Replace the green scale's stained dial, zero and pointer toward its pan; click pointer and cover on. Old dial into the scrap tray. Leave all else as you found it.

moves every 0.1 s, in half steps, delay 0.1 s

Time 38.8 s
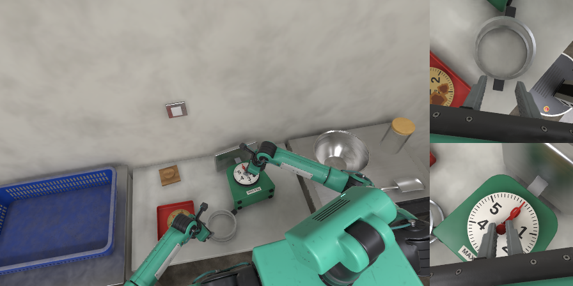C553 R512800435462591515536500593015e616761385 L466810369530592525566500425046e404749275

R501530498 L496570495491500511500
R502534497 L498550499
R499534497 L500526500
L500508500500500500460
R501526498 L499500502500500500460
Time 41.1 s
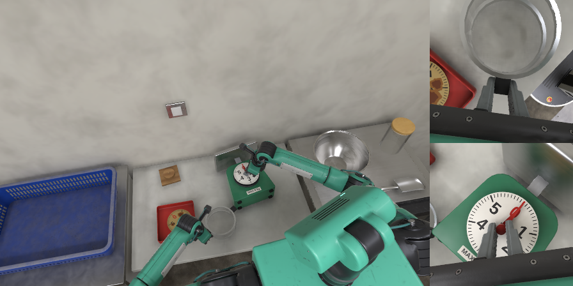C553 R513800435462591515536500593015e616761385 L465818368522596519566500425021e407753277

hold
hold
hold
L505498496
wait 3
R500494496499500502525 L501472498501502498500
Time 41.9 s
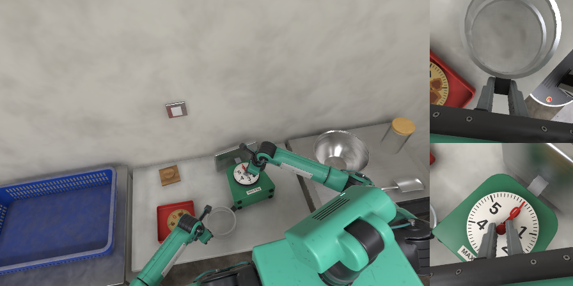C553 R513800435462591515536500593015e617761385 L465818368522596519566499425021e407753277

L501444498501506498500
L501416498500508500500
R503494499 L505402503500510500500
R504478500 L512398519500514500500
R506456501500502500460 L521408534500516500500
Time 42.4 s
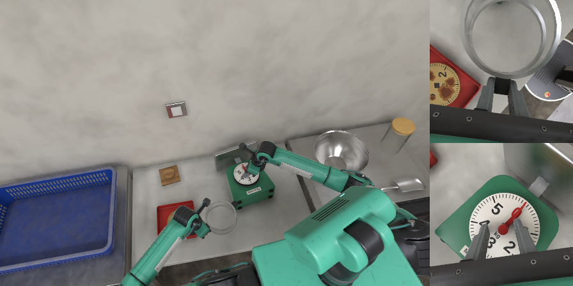C553 R512799434462591514536501593040e616761385 L465799368524596518561499421021e403747279

R513434506500504500500 L532426558500516500500
R524422510500508500500e508478517 L540448576500514500500
R542422516500516500500e520482513 L546468590502514501500
R559430522500520500500 L546482592502512501500
R567438525501524498500 L548490593502512501500
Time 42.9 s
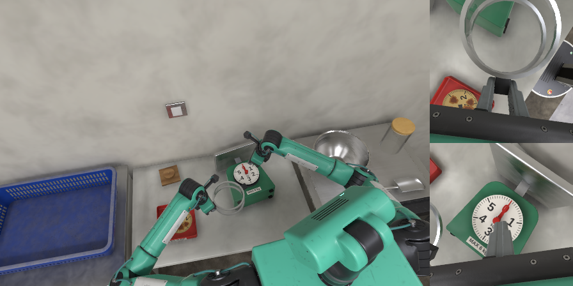C553 R519781437463591518544500590000e619756389 L474785387526596514549499413021e409752302

R563444523500524500500 L548490593503512499500
R549454519500518500500 L548492593503512499500
R537466513500512500500 L545494591500512500500
R518482504 L545498591500512500500
R506494501 L542502587503510499500
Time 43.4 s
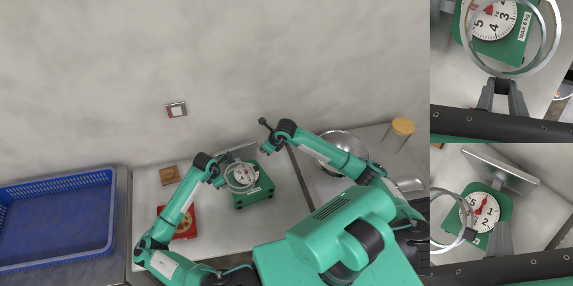C553 R532769443467591523558500581000e628752391 L487784413527596510539499408021e423755328

L536504572503508499500
L525504551503506499500
L511502523
hold
R500498496 L499498497
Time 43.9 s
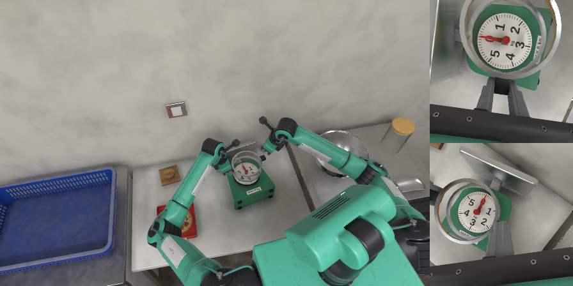C553 R532769443467591523558500581000e629751391 L494785427528596509533499406021e434753342

hold
hold
hold
R493518496
R486538492 L502500497
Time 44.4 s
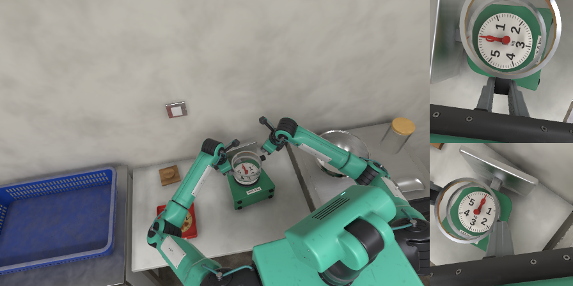C553 R532770443467591523558500581000e629751391 L494785427528596509534500406021e434753342

R480558490 L501520498
R480566490500502500500 L501542498
R486566492 L501554498e514522492
R493560496 L501552498e516522493
R499552497 L502540497
